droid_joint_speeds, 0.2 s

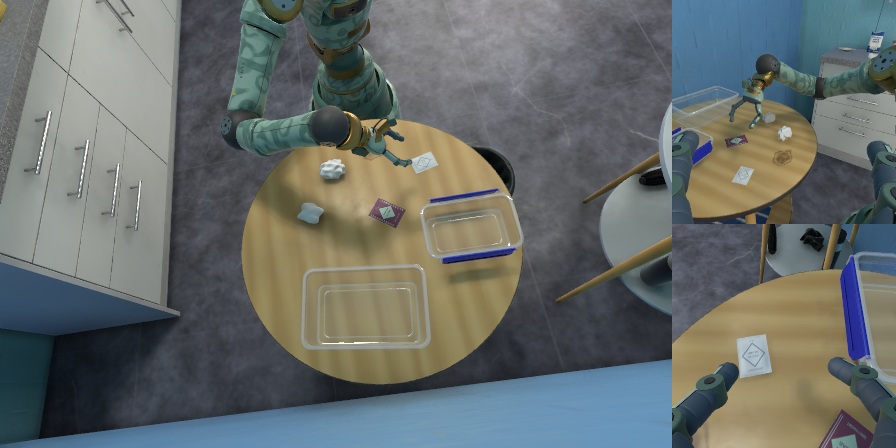R joints 36 55 -14 114 85 -74 61, 434 -183 127, 41 61 -68, 87 -49 9, 46, tips 0 -29 96, 0 28 97. L joints 56 39 -6 100 -50 89 -129, 379 133 309, -15 -98 -12, -99 15 -1, 83, tips 0 50 96, 0 -49 97. Torso joints 266. Camera 738 -477 800, -38 13 -92, 65 75 -16

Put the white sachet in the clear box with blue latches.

[0.14, -0.35, -0.50, -0.31, -0.02, -0.21, -0.33, 0.44, 0.000, 0.000, 0.000, 0.000, 0.000, 0.000, 0.00, 0.00, 0.00, 0.00, 0.00, 0.00, 0.00, 0.00, 0.000, 0.000, 0.000, 0.000, 0.000, 0.000, 0.000]
